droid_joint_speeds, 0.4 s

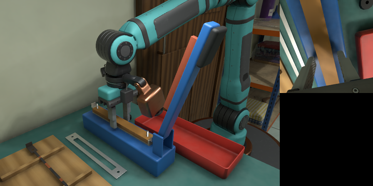R joints 1 6 103 0 71 -101, 702 -15 82, 0 0 -100, -99 -16 0, 43. Camera 990 464 442, -54 -72 -43, -80 61 0

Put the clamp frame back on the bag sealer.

[0.04, 0.04, -0.16, 0.00, 0.13, -0.04, 0.60]
